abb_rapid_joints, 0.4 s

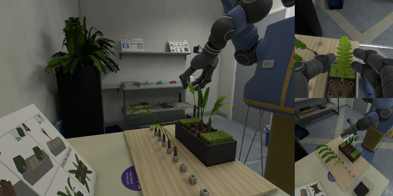R joints 140 -11 -134 113 -73 40 -1, 610 -61 1061, 1 -66 -75, -100 -3 2, 33, tips 0 -28 176, 15 28 178, -15 27 178. Torso joints 628. Base. Camera 992 533 1132, -27 -94 -19, -96 28 -2
MoveAbsJ [140.1,-10.7,-134.1,112.7,-73.4,40.3,-0.8], vmax, fine, tool0;
g_MoveTo 33.1;
Set_thumb [0.0,-28.3,176.0];
Set_index [15.2,27.8,177.8];
Set_middle [-15.2,26.7,178.4];
Set_torso [628.4];
Set_base [0.0,0.0,0.0];

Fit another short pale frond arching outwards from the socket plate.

MoveAbsJ [137.9,-10.9,-134.3,112.0,-73.0,40.8,2.2], vmax, fine, tool0;
g_MoveTo 18.3;
Set_thumb [0.0,-21.7,174.0];
Set_index [15.2,23.5,176.9];
Set_middle [-15.2,20.3,176.9];
Set_base [0.0,0.1,0.0];
